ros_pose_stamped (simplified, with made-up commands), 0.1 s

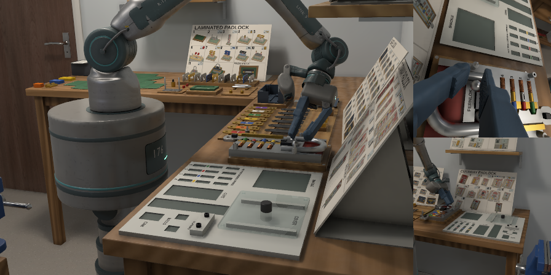R 571 -49 77, -25 -64 -73, -97 18 17, 21. Base. Camera 748 -1232 423, -32 90 -29, 95 32 -3
pose: {position: {x: 0.5711, y: -0.0490, z: 0.0769}, orientation: {x: 0.617, y: -0.695, z: 0.169, w: 0.329}}
gripper: {position: 0.0210}
base: {forward: 0.0000, left: 0.0000, turn_left: 0.000}

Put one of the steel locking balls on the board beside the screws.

pose: {position: {x: 0.5686, y: -0.0491, z: 0.0764}, orientation: {x: 0.612, y: -0.692, z: 0.178, w: 0.338}}
base: {forward: 0.0001, left: 0.0000, turn_left: 0.000}
